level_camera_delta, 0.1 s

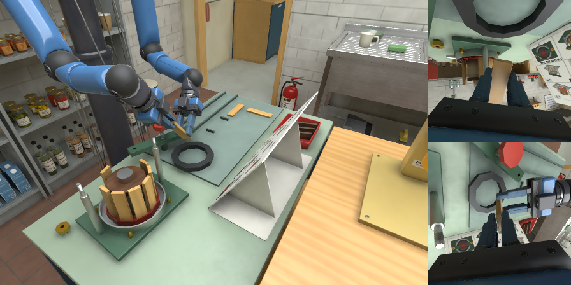R -143 414 660, 34 81 47, 11 -53 84, 13. L -110 486 710, -12 53 -84, 94 -22 -27, 31. Base. Camera 1420, -1 60 80, 100 1 0

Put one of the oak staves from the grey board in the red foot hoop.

R499499500500500500493 L500500500500500500489 B500500500
